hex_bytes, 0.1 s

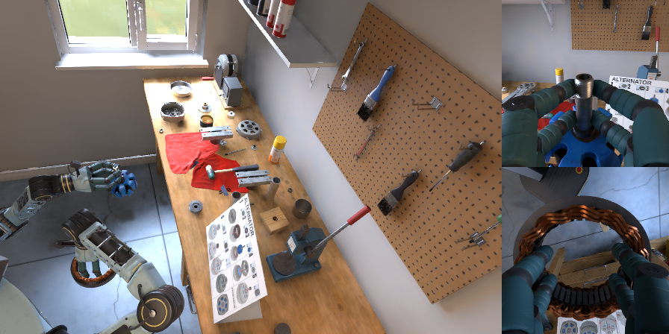R -308 1001 443, 0 100 0, -9 -1 100, 60, tips 17 -41 138, 19 35 138, -19 34 139, -19 -40 138. L -301 875 706, 90 0 43, 43 0 -90, 8, tips 18 11 130, 19 -13 131, -19 -14 131, -19 12 130. Base. Camera 1281, 14 72 68, 98 -19 0

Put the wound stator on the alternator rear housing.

7F98008018008008000008008008008008008008008008008008008007FE802807800800800FFF80080080080080080080080080080080080083482A804
